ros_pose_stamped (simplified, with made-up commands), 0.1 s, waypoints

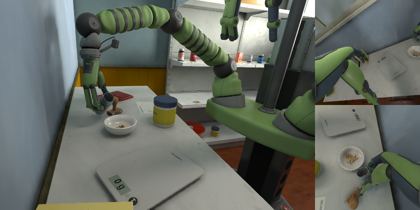R 734 -199 82, -41 -23 -88, 62 64 -46, 50, tips 15 8 147, 23 73 144, 6 73 144. L 582 221 331, 0 0 -100, -100 0 0, 118, tips 15 27 141, 23 -110 144, 6 -110 144. Camera 930 442 318, -52 -78 -35, -84 53 7
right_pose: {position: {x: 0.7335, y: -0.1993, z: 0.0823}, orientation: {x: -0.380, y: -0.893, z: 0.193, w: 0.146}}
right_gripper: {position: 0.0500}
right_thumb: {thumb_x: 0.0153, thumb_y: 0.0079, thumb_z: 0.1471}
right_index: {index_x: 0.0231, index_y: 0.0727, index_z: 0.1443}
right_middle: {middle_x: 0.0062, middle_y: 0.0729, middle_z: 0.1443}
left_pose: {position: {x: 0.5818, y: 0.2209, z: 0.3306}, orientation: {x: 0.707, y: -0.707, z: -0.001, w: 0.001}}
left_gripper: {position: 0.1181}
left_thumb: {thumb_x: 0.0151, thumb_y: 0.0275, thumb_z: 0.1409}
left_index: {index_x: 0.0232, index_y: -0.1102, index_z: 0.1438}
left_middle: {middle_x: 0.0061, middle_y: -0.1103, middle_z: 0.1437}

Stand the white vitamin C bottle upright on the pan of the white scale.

right_pose: {position: {x: 0.7319, y: -0.1792, z: 0.1003}, orientation: {x: -0.373, y: -0.897, z: 0.152, w: 0.180}}
right_gripper: {position: 0.0350}
right_thumb: {thumb_x: 0.0157, thumb_y: 0.0205, thumb_z: 0.1482}
right_index: {index_x: 0.0220, index_y: 0.0609, index_z: 0.1414}
right_middle: {middle_x: 0.0061, middle_y: 0.0661, middle_z: 0.1423}
left_pose: {position: {x: 0.5818, y: 0.2219, z: 0.3304}, orientation: {x: 0.707, y: -0.707, z: -0.001, w: 0.000}}
